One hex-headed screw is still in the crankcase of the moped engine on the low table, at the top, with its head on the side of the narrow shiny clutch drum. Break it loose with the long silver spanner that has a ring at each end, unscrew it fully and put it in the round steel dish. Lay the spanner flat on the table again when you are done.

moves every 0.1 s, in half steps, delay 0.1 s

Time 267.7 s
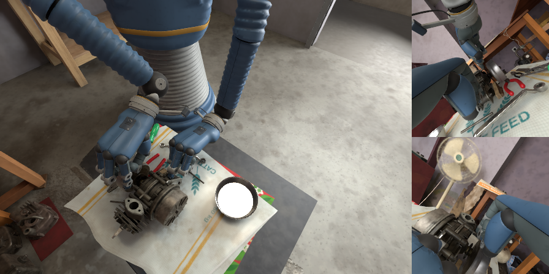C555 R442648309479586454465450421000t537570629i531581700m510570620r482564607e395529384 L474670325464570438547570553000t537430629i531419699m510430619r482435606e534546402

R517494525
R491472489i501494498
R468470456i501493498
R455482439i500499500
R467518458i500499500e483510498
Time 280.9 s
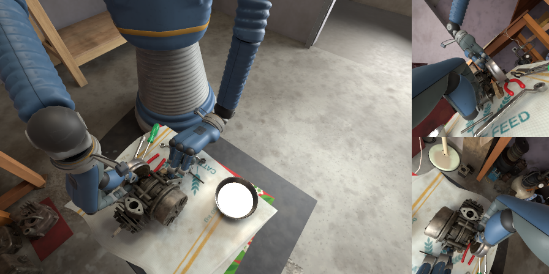C555 R443650307529584547443554438000t526556698i530592700m511570620r482565606e387538385 L474670325464570438547570553000t537430629i531419699m510430619r482435606e534546402

Rt501510498i501495498m500500497r500500497
Rt501514496i501491497m500499495r500500495
Rt502514496i502489497m500499495r500500495
Rm500500495r500500495
Rm500500495r500500495
Rm500500495r500501495
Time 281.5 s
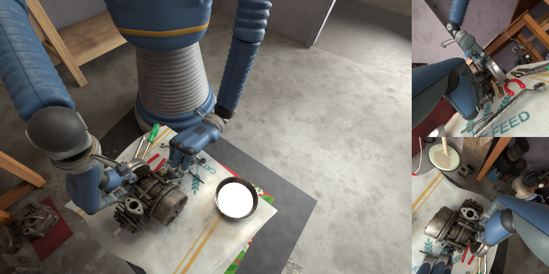C555 R443650308529584547443554438000t526558698i530590700m511569614r482565600e387538385 L474670325464570438547570553000t537430629i531419699m510430619r482435606e534546402

Rm500500495r500501496
Rm500500495r500501496
Rm500500495r500501496
R500502500495500504500m500500495r500501497
R501500502487500510500m500501497r500502498
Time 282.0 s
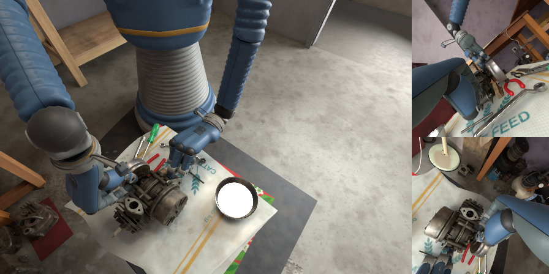C555 R443650308529584547443554438000t526558698i530590700m511570606r482566593e387538385 L474670325464570438547570553000t537430629i531419699m510430619r482435606e534546402

R502498506478500517500m500502498r500502498
R505498509469500525500
R506498511464500528500
R507498509461500531500
R507498509461500531500
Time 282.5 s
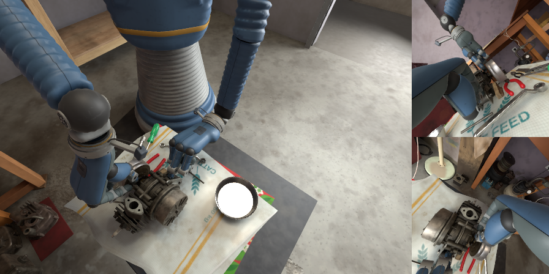C555 R443650308518593532437536431000t526558698i530590700m511572602r482569590e382532384 L474670325464570438547570553000t537430629i531419699m510430619r482435606e534546402

R509500511461498531500
R509502511461498531500
R507504512462500532500
R506504511462500532500
R506506511462500532500e580522514
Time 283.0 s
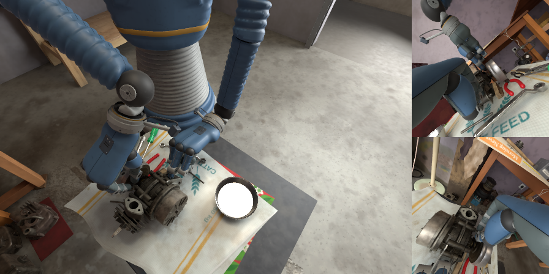C555 R443650309497600503434500425000t526558698i530590700m511572602r482569590e388526383 L474670325464570438547571553000t537430629i531419699m510430619r482435606e534546402

R504506512462500532500
R504508512462500532500
R505508509465500530500
R503508508470500526500
R501506504476500519500
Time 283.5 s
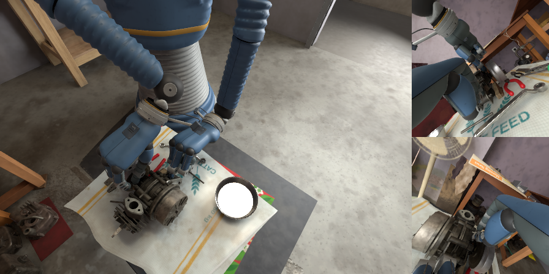C555 R444650310476594476437466430000t527557698i530590700m511572602r482569590e403531386 L474670325464570438547570553000t537430629i531419699m510430619r482435606e534546402

hold
hold
hold
hold
R498504497
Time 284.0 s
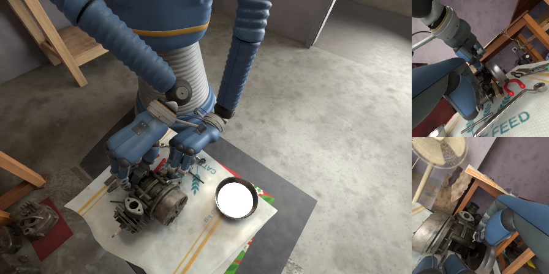C555 R444650310469589467440454434000t527557698i530590700m511572602r482569590e409535389 L474670325464570438547570553000t537430629i531419699m510430619r482435606e534546402

R499504498t501510497i501493497m500500499
Rt500503499i500498499m500500499
R499504498t500499500i500501500m500500501
Rt500498500i500502500m500500501
Rt501497500i500503500
Rt501497500i500503500
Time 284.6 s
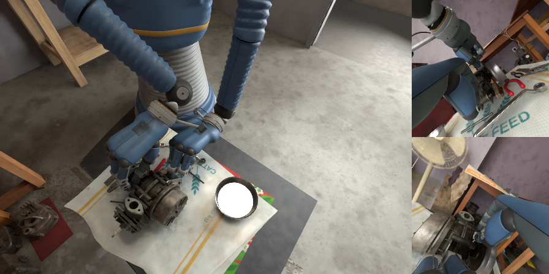C555 R444650310469589467440454434001t526555698i530592699m511572602r482569590e410536389 L474670325464570438547570553000t537430629i531419699m510430619r482435606e534546402

hold
Rt500499500i499502500m500499503r500499503
R499504498502500499500i499502501m500501506r500498508
R496502495513502490500m500499510r500498508
R492500493524502481500t499500500i499501500m500499505r500499509
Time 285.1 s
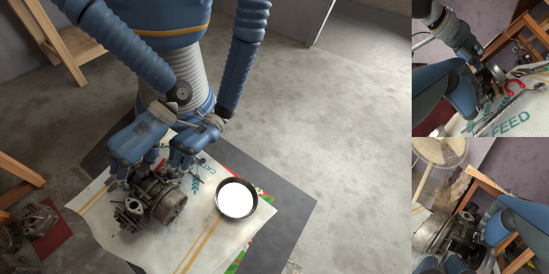C555 R444650310469589467440455434005t527553698i529596700m511572607r482567596e410536389 L474670325464570438547570553000t537430629i531419699m510430619r482435606e534546402

R489498489533500474500m500500503r500498508
R490498487539500469500m500500504r500498507
R490498487541500468500i500501500m500502505
R492498486541500468500m500500504
R492498486540498466500m500500503
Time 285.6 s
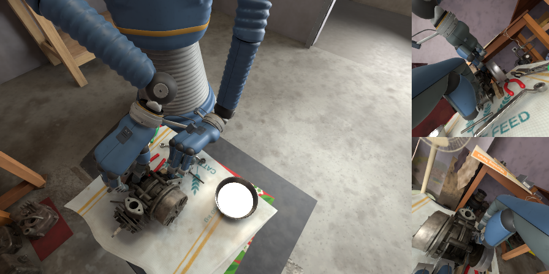C555 R443650309485598491434483427006t526552698i529597700m511572615r482564606e398529385 L474670325464570438547570553000t537430629i531419699m510430619r482435606e534546402

R492500486540498466500
R489500486540500466500m500499502
R489502486540500466500m500499502
R490504487540500466500
R490506487537500466500
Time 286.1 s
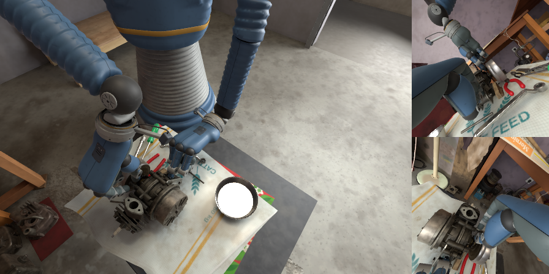C555 R443650308507598521435520427005t526552698i529597700m511570619r482564606e385528383 L474670325464570438547570553000t537430629i531419699m510430619r482435606e534546402

R490508487535500467500
R490508487532500472500
R493508491526500477500
R496508495518500484500
hold
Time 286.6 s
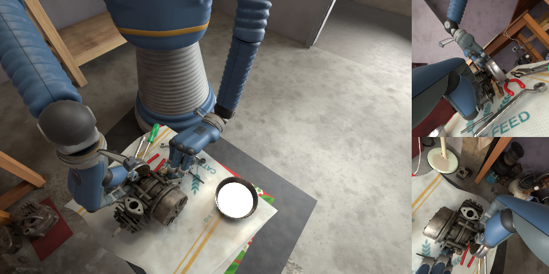C555 R443650308526586545442551436005t526552698i529597700m511570619r482564606e386536385 L474670325464570438547570553000t537430629i531419699m510430619r482435606e534545402

hold
hold
Rt500505500i500496500
R497502500500500500500t500506500
Rt500505500i500495500
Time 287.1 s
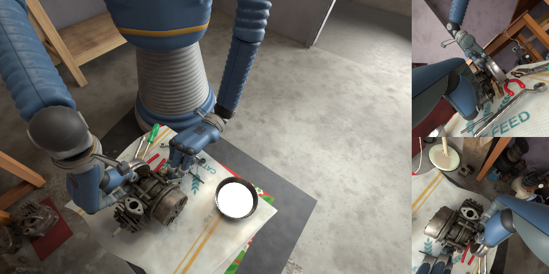C555 R443651308528584546443554438001t526555698i529595700m511570619r482564606e387538385 L474670325464570438547570553000t537430629i531419699m510430619r482435606e534546402

Rt500500499i501495500
Rt500499499i501495500
Rt500504499i500498499
Rt501510498i501494498m500500497r500501497
R500502500t501515496i501490496m500499495r500500495
R499502498498500501500t502514496i502488496m500499495r500500495
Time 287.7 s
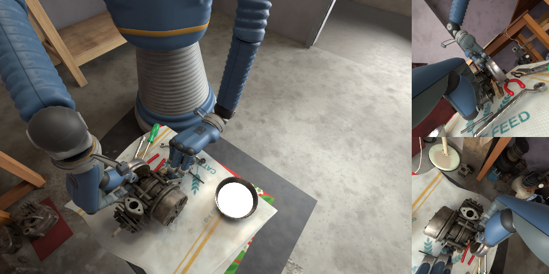C555 R443651308528584547443554438000t526557698i530591700m511570619r482565605e387538385 L474670325464570438547570553000t537430629i531419699m510430619r482435606e534546402

R500500500492502506500m500500495r500500495
R501498502483500514500m500500495r500500495
R505496506473500521500m500500495r500501495
R505496509465500527500m500500495r500501496
R506496511461500528500m500500495r500501496
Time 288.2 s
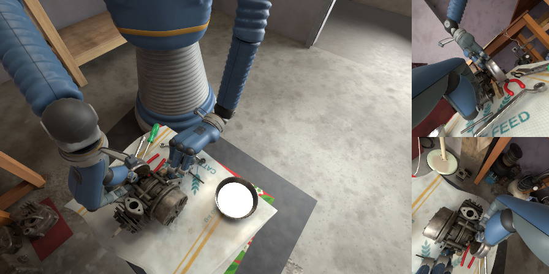C555 R443650308523589540440545434000t526558698i530590700m511570610r482565597e384534384 L474670325464570438547570553000t537430629i531419699m510430619r482435606e534546402

R507498509461500531500m500500495r500501496
R507498509461500531500e533474497
R509500511462500532500m500501497r500502498
R507500512462500532500
R506502511462500532500m500502498r500502499
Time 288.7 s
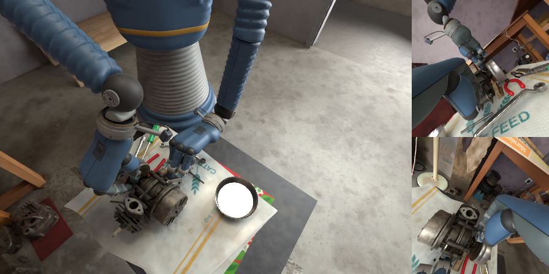C555 R443650309503599512434511426000t526558698i530590700m511570603r482567591e385527383 L474670325464570438547571553000t537430629i531419699m510430619r482435606e534546402

R506504511462500532500
R506504511462500532500
R506506511462500532500
R506506511463500531500
R505506509468500528500
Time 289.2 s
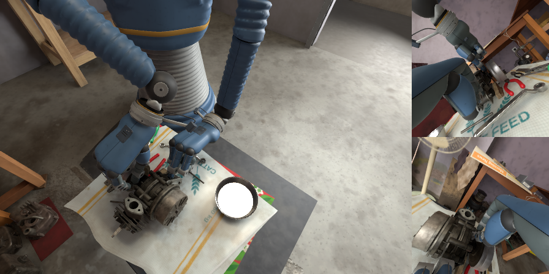C555 R444650310481597484435475428000t527558698i530590700m511572601r482569590e400529385 L474670325464570438547570553000t537430629i531419699m510430619r482435606e534546402

R503506508473500521500
R501504504483500514500
hold
hold
hold
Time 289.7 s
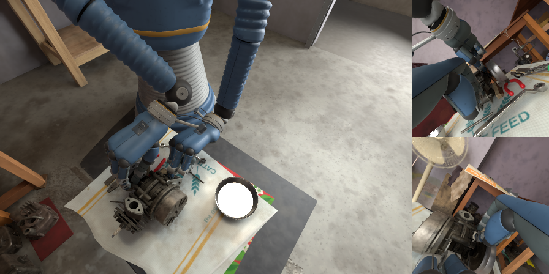C555 R444650310469589467440454434000t527558698i530590700m511572601r482569590e411535389 L474670325464570438547570553000t537430629i531419699m510430619r482435606e534546402

R499502498
R500502497t501510497i501492497
Rt500503499i500497499
Rt500499500i500501500
Rt500498500i500502500
